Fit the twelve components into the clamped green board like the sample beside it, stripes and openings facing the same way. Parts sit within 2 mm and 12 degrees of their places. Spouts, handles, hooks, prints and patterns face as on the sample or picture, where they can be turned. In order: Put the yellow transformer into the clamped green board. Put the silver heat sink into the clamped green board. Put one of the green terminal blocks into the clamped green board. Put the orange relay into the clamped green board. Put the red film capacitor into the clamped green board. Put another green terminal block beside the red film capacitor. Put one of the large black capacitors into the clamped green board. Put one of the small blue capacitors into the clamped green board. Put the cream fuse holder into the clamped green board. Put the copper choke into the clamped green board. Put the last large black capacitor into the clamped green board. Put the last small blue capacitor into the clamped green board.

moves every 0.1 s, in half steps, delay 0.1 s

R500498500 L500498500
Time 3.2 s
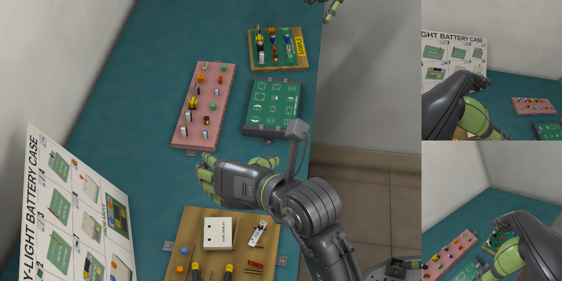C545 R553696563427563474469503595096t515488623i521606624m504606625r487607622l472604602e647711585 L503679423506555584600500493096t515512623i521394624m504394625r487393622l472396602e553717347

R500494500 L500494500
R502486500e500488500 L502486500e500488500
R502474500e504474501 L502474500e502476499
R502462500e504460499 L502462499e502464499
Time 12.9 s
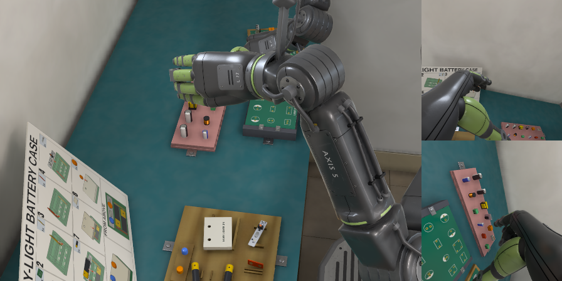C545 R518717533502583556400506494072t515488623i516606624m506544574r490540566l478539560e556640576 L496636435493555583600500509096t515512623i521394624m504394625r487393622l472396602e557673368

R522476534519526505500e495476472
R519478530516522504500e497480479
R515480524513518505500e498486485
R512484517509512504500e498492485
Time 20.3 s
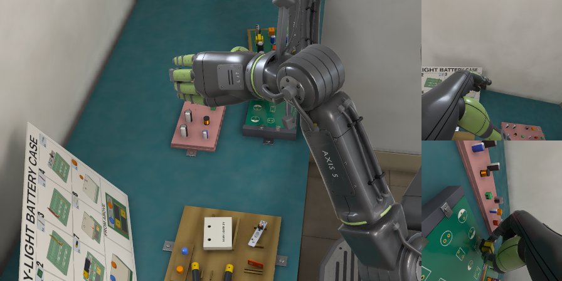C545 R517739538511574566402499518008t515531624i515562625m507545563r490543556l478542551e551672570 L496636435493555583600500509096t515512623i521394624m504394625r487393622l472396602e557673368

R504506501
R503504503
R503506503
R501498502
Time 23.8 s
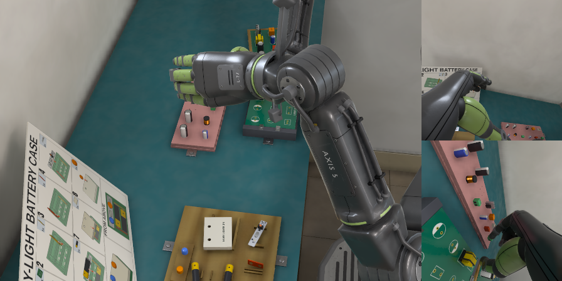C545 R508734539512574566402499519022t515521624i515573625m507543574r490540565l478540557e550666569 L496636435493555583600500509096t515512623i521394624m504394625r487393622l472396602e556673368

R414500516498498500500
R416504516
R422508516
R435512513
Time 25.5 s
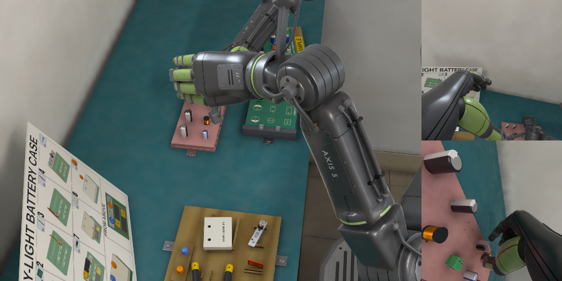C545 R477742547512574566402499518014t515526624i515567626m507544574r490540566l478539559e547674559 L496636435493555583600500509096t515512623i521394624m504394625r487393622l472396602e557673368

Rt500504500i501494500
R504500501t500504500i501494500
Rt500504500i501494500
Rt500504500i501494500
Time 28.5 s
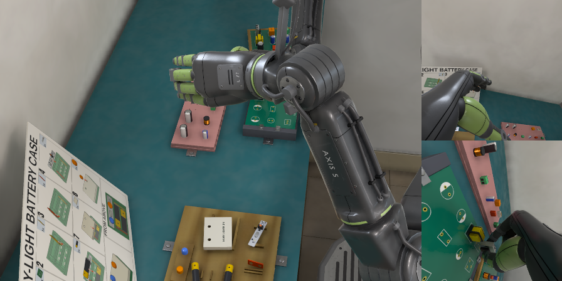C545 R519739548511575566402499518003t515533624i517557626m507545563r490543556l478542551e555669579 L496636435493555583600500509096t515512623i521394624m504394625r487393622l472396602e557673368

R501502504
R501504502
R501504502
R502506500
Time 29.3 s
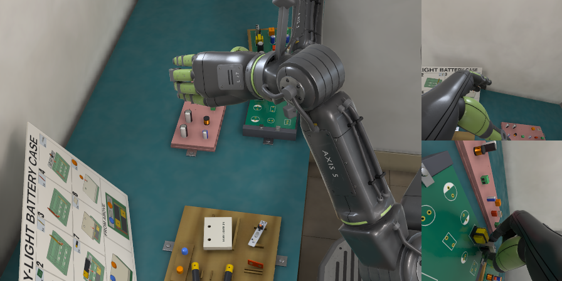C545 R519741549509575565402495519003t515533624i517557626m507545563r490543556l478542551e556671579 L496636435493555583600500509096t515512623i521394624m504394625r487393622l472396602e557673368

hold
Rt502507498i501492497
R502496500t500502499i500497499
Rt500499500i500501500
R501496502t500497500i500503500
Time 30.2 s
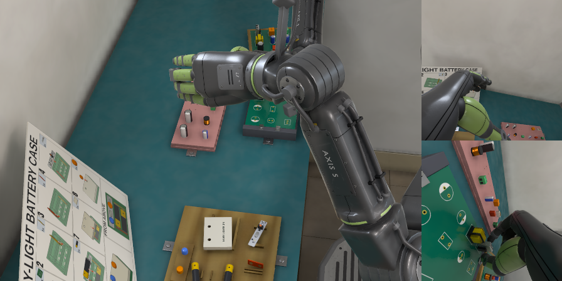C545 R519739549509575565402495519017t515524624i516567625m507544565r490542558l478541553e556671579 L496636435493555583600500509096t515512623i521394624m504394625r487393622l472396602e557673368

R491470512m500499507r500500504l500500503e503474511
R478472521498500500500m499500506r500500502l500500503
R460484537r500500502l500500502
R444498550497500497500m500500502
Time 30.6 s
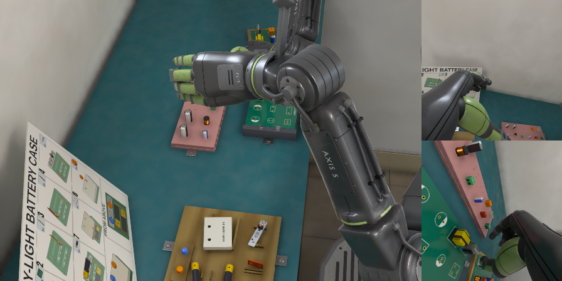C545 R515733552509576565402496519021t515522624i515572626m506543573r490541562l478540557e556666581 L496636435493555583600500509096t515512623i521394624m504394625r487393622l472396602e557673368

R436512558497498497500m500500501r500500502
R436520560497498497500r500500502l501500501
R441524555e506506508
R452524546498498500500e499506498
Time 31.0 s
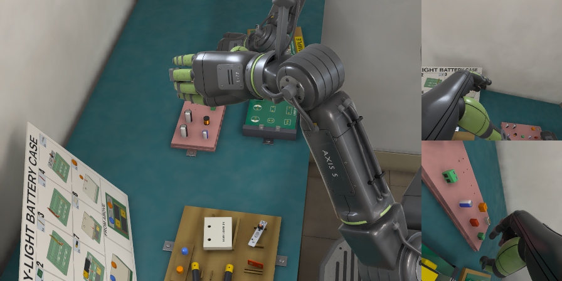C545 R501736564511577563402499519021t515522624i515572626m506543574r490541565l479540559e559665586 L496636435493555583600500509096t515512623i521394624m504394625r487393622l472396602e557673368

R470520528r500499501l500499501
R488514514
hold
hold
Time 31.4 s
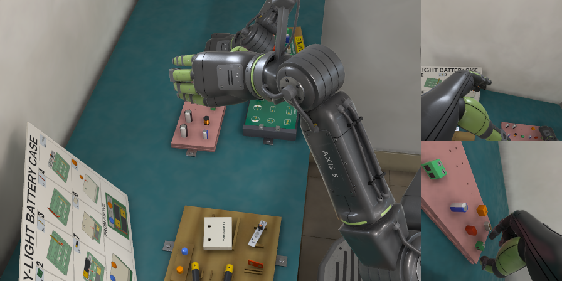C545 R495740569511577563402499518021t515522624i515572626m506543574r490540566l479539560e559666585 L496636435493555583600500509096t515512623i521394624m504394625r487393622l472396602e557673368

R502498500
hold
Rt500504500i500495500
R501502504
R500508508i500494500
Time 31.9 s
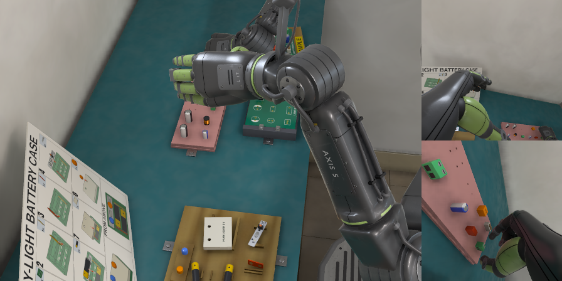C545 R495740569511577563402499518018t515524624i515570626m506543574r490540566l479539560e559667585 L496636435493555583600500509096t515512623i521394624m504394625r487393622l472396602e557673368

R502514509t500503501i500494500
R502516507t500503501i500494500
R501512504t500504500i500494500
R502506500t500506500i500494500
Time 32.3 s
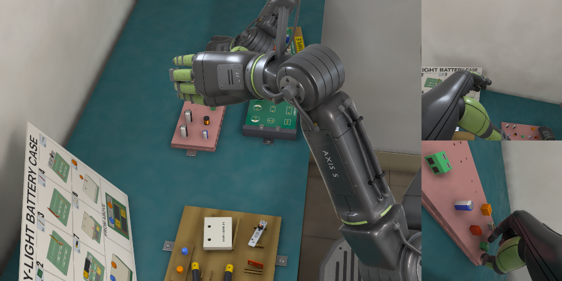C545 R495743570511577563402499518011t515527625i516563626m506543574r490540566l479539560e559668585 L496636435493555583600500509096t515512623i521394624m504394625r487393622l472396602e557673368

R502502500t500506500i501494500
Rt500505500i501494500
Rt500506500i501494500
R501498502498500500500t500503499i500497499
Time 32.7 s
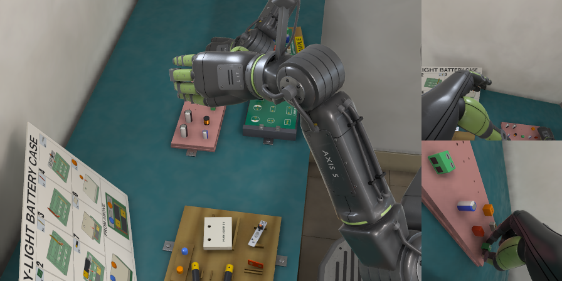C545 R494744570511577563402499518003t515533625i516557626m506543574r490540566l479539560e559669585 L496636435493555583600500509096t515512623i521394624m504394625r487393622l472396602e557673368

Rt501507498i501493497m500500499r500500498l500500499
R503498503t501510497i501490496m500500497r500500497l501500497
R504492501t501510497
R502484500t501510497m500500497r500500497l501501497
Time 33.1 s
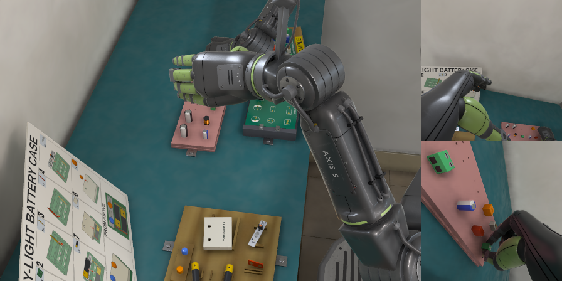C545 R495744570511577562402499518001t515534625i516556626m506544572r490540564l479539558e559669586 L496636435493555583600500509096t515512623i521394624m504394625r487393622l472396602e557673368

R504472499500498500500m500500497r500500497l501501497
R509464498500494500500i502490497m500500497
R518462492500484500500m500500497r500500497l500500498
R532462485500470500500
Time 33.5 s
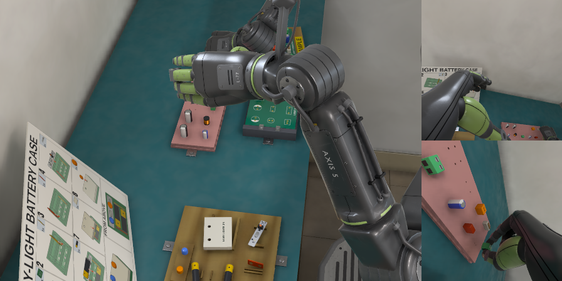C545 R496738570509577563401499515001t515534625i516556626m506544569r490540561l479540555e560666587 L496636435493555583600500509096t515512623i521394624m504394625r487393622l472396602e557673368

R551470478500456500500m500500497r500501497l500500498e538470547
R563480472500446502500e551470552
R572490468500438500500m500500497r500501498l500501498
R579496464498430500500
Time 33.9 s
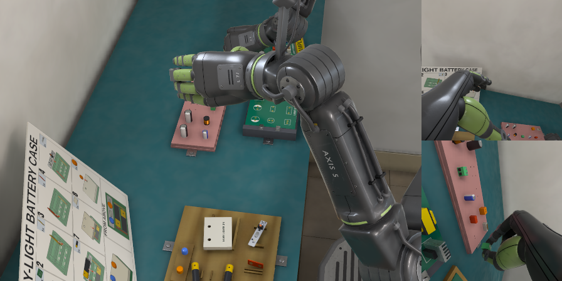C545 R506733564486577563402498480001t515534625i517556626m506544566r491541558l479540553e569660597 L496636435493555583600500509096t515512623i521394624m504394625r487393622l472396602e557673368

R582500461498426500500m500501498r499501499e595512567
R583500463498424500500e617528566
R582500467500424500500m500501498r499501499l500501499e620522557
R578502468500426500500e612514540
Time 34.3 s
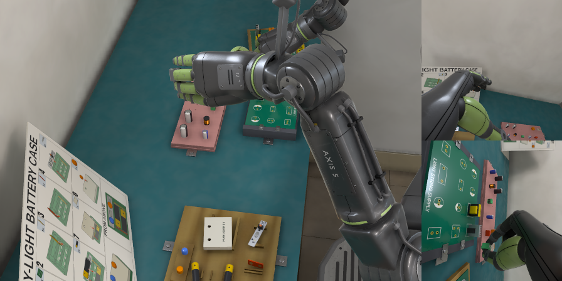C545 R522733555455577546427499432001t515534625i517556626m506545564r490541557l478541552e589662610 L496636435493555583600500509096t515512623i521394624m504394625r487393622l472396602e557673368

R570508468500432500500e596512528
R563514472498438500500r500502499e576506517
R550520480498450500500e553504509
R536520486500462500500e532502506
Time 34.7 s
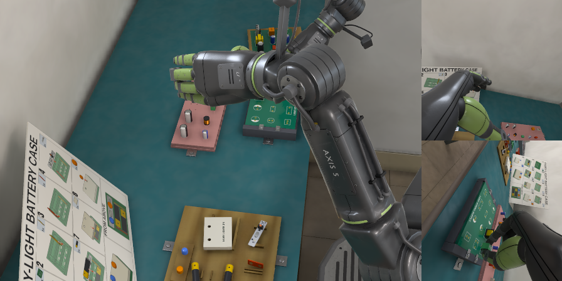C545 R536735548438576520468499405001t515534625i517556626m506545562r490543556l478542551e609664617 L496636435493555583600500509096t515512623i521394624m504394625r487393622l472396602e557673368

R520518493500478500500
R511514497499490498500
R504508499500496498500
hold
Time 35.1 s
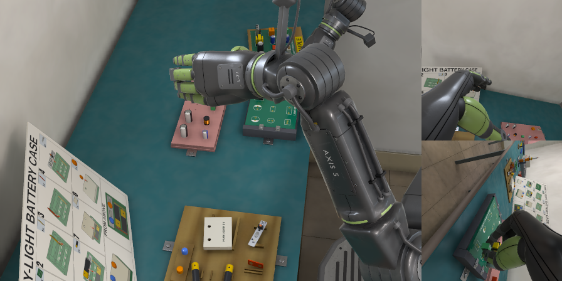C545 R539738546436576511482499402001t515534625i517556626m506545562r490543556l478542551e613665618 L496636435493555583600500509096t515512623i521394624m504394625r487393622l472396602e557673368

hold
hold
R502500500496502501500
R502502500491502504500
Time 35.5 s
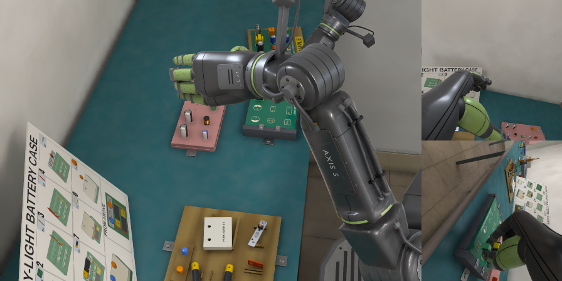C545 R539738546436576511482499402001t515534625i517556626m506545562r490543556l478542551e613665618 L496636435493555583600500509096t515512623i521394624m504394625r487393622l472396602e557673368

R501506502491502504500
R502506500
R502506500
R502504500
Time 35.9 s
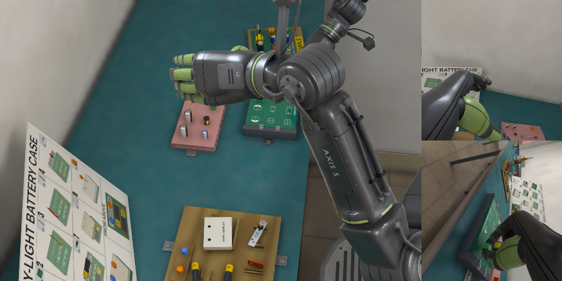C545 R539740546435576508481494402001t515534625i517556626m506545562r490543556l478542551e615667618 L496636435493555583600500509096t515512623i521394624m504394625r487393622l472396602e557673368

R502504500
R502506500
hold
hold
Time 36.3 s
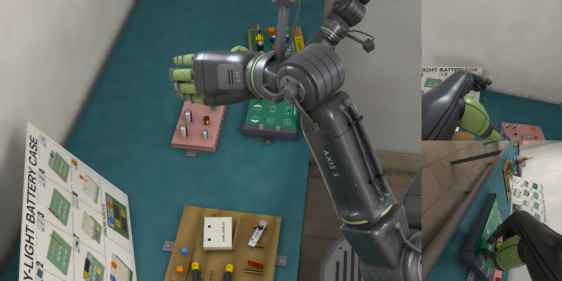C545 R539741546435576508481494402001t515534624i517556626m506545562r490543556l478542551e615668618 L496636435493555583600500509096t515512623i521394624m504394625r487393622l472396602e557673368

hold
Rt501505499i500495498
R502498500t500499500i500499500
R502496500t500498500i500502500
Rt500496500i500504500
R502492500t500490500i499512499m500500502r500499502l500499501
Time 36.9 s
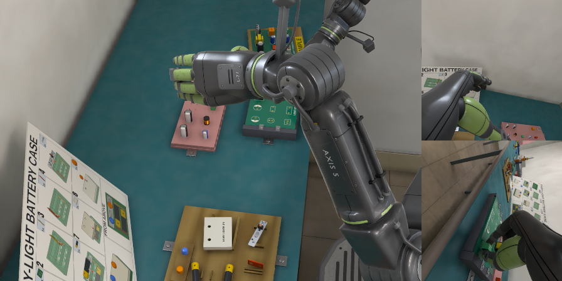C545 R539741546435576508481494402004t515533625i516558626m506545562r490543556l478542551e615668618 L496636435493555583600500509096t515512623i521394624m504394625r487393622l472396602e557673368

R502486500t500484500i499519499m500497504r500496504l501497503
R498478501t500488500i499515500m500500506r500499505l501498505
R493474502t500494500i499508500m500498508r500499503
R480472505i500501500m500500506r500500506l500500502
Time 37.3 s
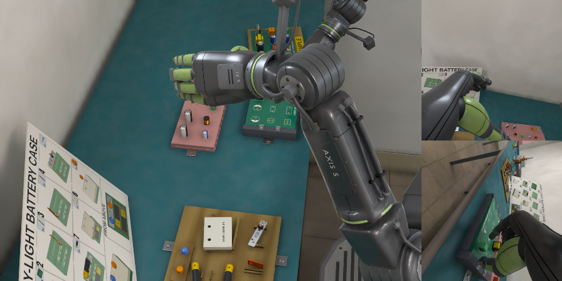C545 R539739546435576508481494402024t515519625i515574625m506543566r490541559l479539554e615666618 L496636435493555583600500509096t515512623i521394624m504394625r487393622l472396602e557673368

R465476510m500500505l500501503
R447484516502500500500m500501503r500499504
R431492520r500500502l500500503
R420496523502500500500
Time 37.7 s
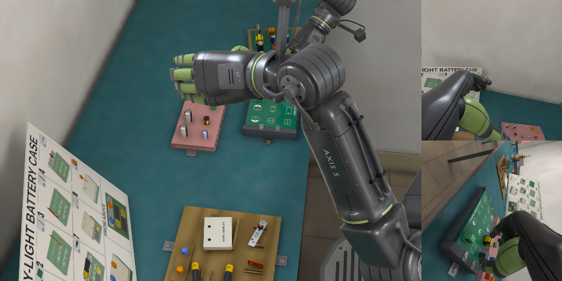C545 R531734548435575508481494402026t515518625i515575626m506543573r490540565l478540557e610662617 L496636435493555583600500509096t515512623i521394624m504394625r487393622l472396602e557673368

R413498526504500501500
R407498526
R405498526504500501500l501500501
R407500526
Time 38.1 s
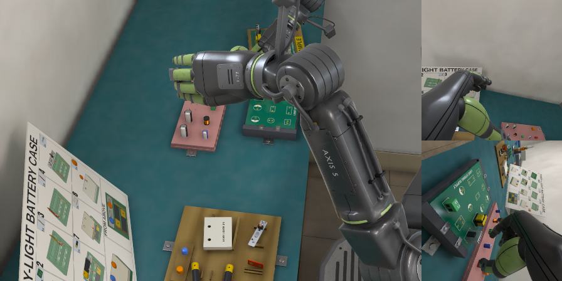C545 R512733553435575509481496402026t515518625i515575626m506544574r490540566l478539559e595656613 L496636435493555583600500509096t515512623i521394624m504394625r487393622l472396602e557673368

R411502525504500501500
R418508523
R427514521501500502500
R442518519
